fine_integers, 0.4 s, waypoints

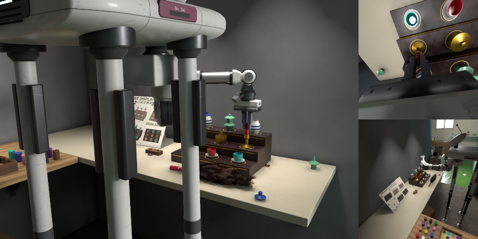R 700 -74 186, 1 0 -100, 0 100 0, 12. Base. Camera -541 -583 485, 80 57 -20, 58 -82 -2
69998,-7364,18607,-58,31343,-9,1239,0,0,0

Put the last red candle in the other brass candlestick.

69998,-7367,18608,78,31343,-10,2639,-7,18,4
